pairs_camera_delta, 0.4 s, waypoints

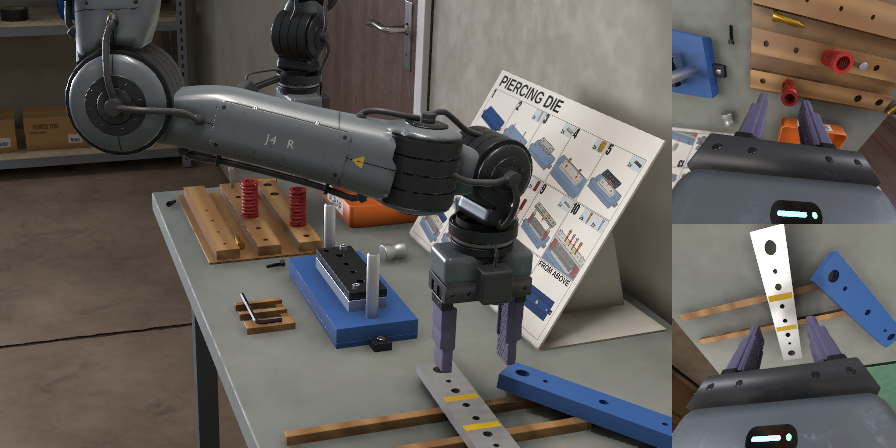R 148 137 1082, -1 93 36, 97 -9 25, 61. L -60 -90 1601, -2 94 35, -30 -34 89, 44. Base. Camera 605, 1 -94 -35

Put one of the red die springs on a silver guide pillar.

R: position x=+0 y=+0 z=+0 | L: position x=-2 y=-1 z=+8 rotation rx=-0.1 ry=-0.5 rz=-0.5 | base forward=+0 left=+0 turn_left=+0.0
